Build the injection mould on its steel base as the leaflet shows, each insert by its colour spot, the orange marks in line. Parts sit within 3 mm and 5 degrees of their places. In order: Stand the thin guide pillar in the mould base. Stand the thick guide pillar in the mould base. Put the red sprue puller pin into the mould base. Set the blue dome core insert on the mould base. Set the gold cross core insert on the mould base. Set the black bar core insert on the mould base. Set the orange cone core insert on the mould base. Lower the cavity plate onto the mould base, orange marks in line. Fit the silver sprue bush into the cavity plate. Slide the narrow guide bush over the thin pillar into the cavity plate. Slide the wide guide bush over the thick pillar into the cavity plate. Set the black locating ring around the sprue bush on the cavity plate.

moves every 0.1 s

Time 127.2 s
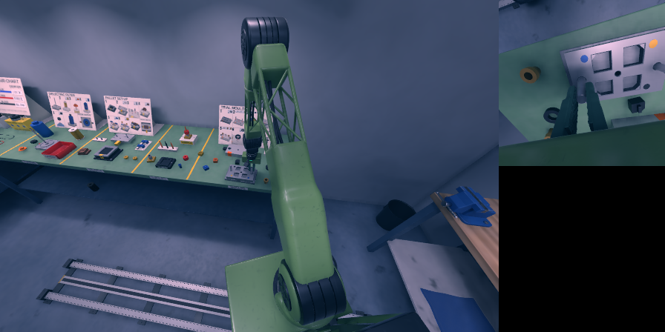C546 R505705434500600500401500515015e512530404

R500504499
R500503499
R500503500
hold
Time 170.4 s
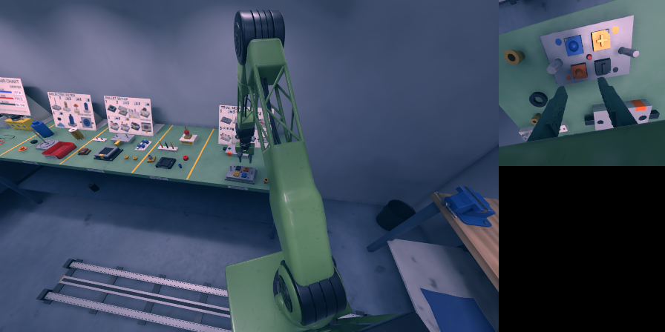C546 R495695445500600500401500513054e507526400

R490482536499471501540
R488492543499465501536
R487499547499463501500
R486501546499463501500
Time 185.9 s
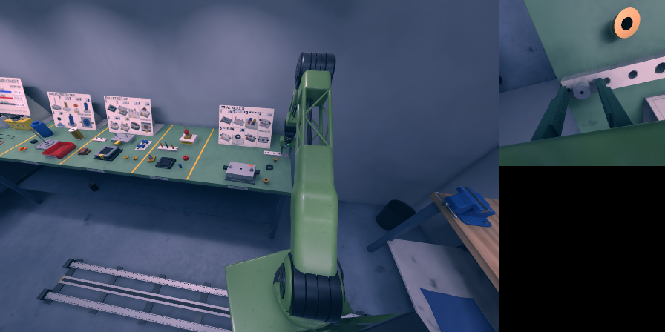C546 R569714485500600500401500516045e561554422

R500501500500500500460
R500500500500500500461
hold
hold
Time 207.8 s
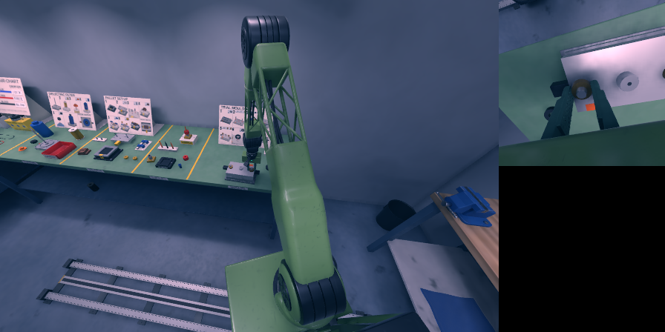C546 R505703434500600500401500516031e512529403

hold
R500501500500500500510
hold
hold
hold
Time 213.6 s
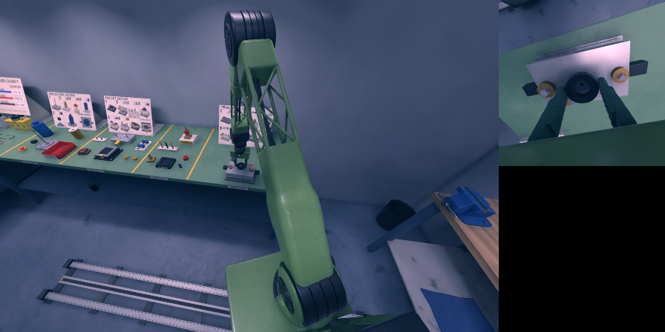C546 R488697437500600500401500516054e501526398

hold
hold
R500501499
R500502499
R500503499
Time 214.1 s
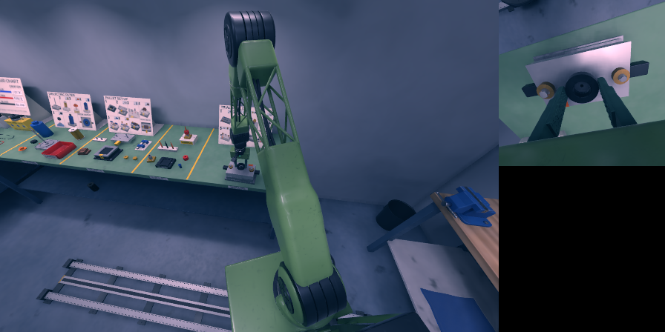C546 R488698437500600500401500516054e501526398

R500503500
R500504500
R500504500
R500504500
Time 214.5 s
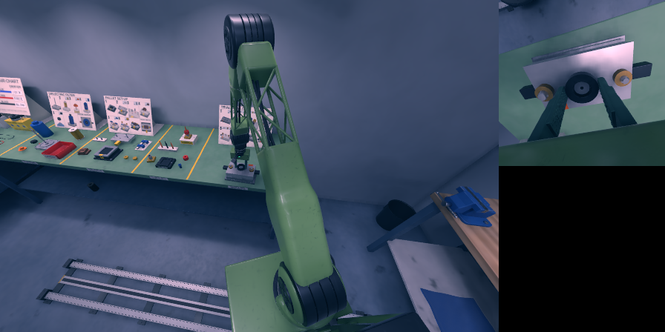C546 R488700437500600500401500516054e500528399

R500503500
R500503500
R500504500
R500503500
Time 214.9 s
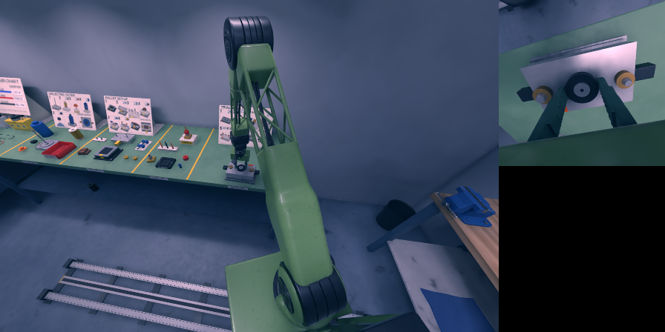C546 R488702437500600500401500516054e500529400

R500502500
hold
hold
R500501500500500500510
R500501500500500500509
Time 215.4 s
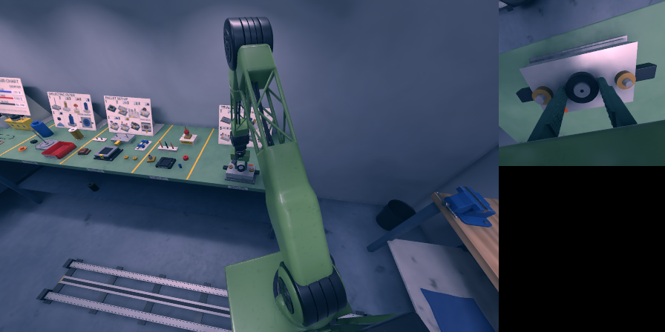C546 R488702437500600500401500516057e500530401

hold
hold
R500498500
R500491500
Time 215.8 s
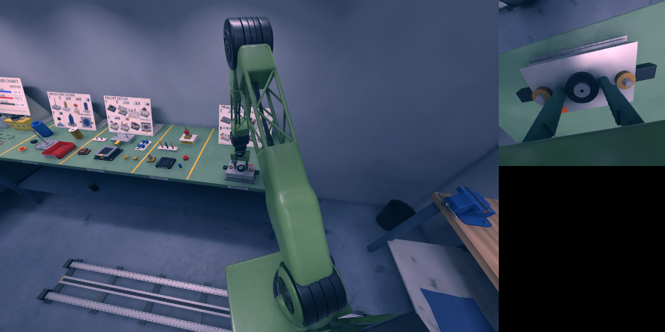C546 R488701437500600500401500516063e500529400

R500482500
R500473498
R500466495
R498462488
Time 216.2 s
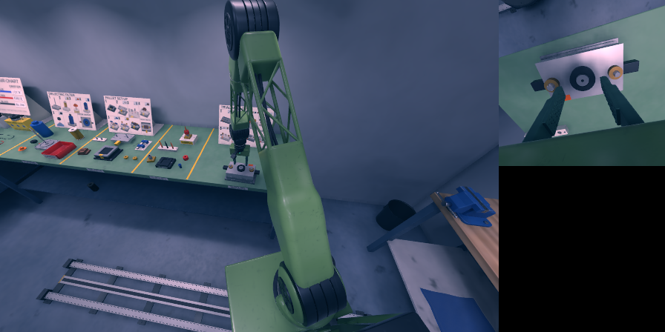C546 R488689435500600501401500516063e502521393

R497462480
R496468478
R497475481
R498485488
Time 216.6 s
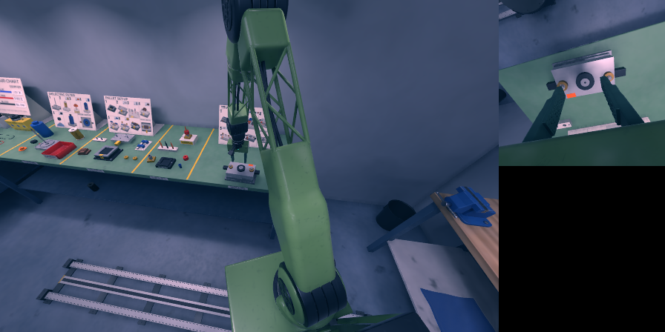C546 R487676427500600501401500516063e503509380

R499493494
hold
R500500500
hold
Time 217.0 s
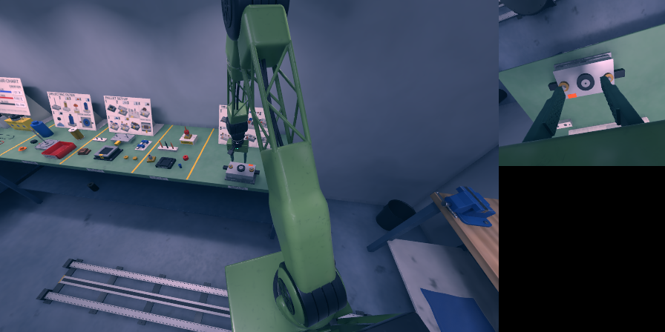C546 R486675426500600500401500516063e503507379

hold
R500500500
hold
hold
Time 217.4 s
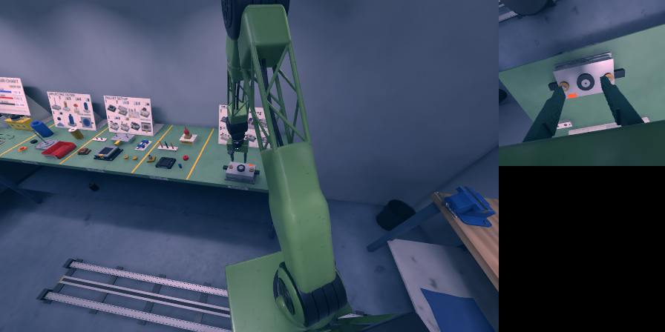C546 R486675426500600500401500516063e503507379

done
